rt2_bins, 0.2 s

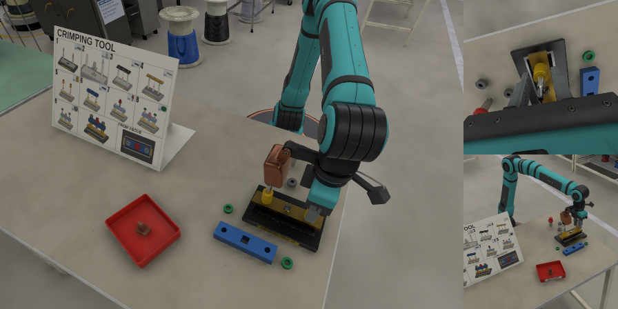R 735 243 78, 0 0 -100, 100 4 0, 35. Base. Camera 1091 219 564, -61 -31 -73, -48 88 3

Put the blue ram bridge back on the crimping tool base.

0 128 128 143 128 128 128 174 128 128 128
